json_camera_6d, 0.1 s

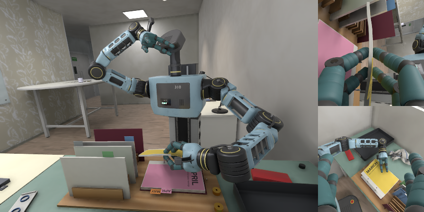R 3 -254 661, 53 62 -57, -78 11 -61, 112, tips 19 -66 131, 19 66 131, -19 66 131, -19 -66 131. L 41 169 534, -63 14 77, 0 -98 18, 0, tips 18 7 130, 19 -8 131, -19 -8 130, -19 7 131. Base. Camera 438, -6 -97 -24
{"right": {"position": [0.003, -0.254, 0.661], "rotation": [0.316, -0.777, -0.544, -0.784, 0.109, -0.611], "gripper": 0.112, "thumb": [0.019, -0.066, 0.131], "index": [0.019, 0.066, 0.131], "middle": [-0.019, 0.066, 0.131], "ring": [-0.019, -0.066, 0.131]}, "left": {"position": [0.041, 0.169, 0.534], "rotation": [-0.778, -0.113, -0.618, 0.001, -0.984, 0.178], "gripper": 0.000, "thumb": [0.018, 0.007, 0.130], "index": [0.019, -0.008, 0.131], "middle": [-0.019, -0.008, 0.130], "ring": [-0.019, 0.007, 0.131]}, "base": [0.000, 0.000, 0.000]}

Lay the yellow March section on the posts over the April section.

{"right": {"position": [0.003, -0.254, 0.661], "rotation": [0.315, -0.778, -0.543, -0.783, 0.110, -0.612], "gripper": 0.112, "thumb": [0.019, -0.066, 0.131], "index": [0.019, 0.066, 0.131], "middle": [-0.019, 0.066, 0.131], "ring": [-0.019, -0.066, 0.131]}, "left": {"position": [0.043, 0.205, 0.536], "rotation": [-0.776, 0.016, -0.631, -0.025, -1.000, 0.006], "gripper": 0.000, "thumb": [0.018, -0.016, 0.116], "index": [0.019, 0.029, 0.102], "middle": [-0.019, 0.027, 0.103], "ring": [-0.019, -0.028, 0.104]}, "base": [0.000, 0.000, 0.000]}
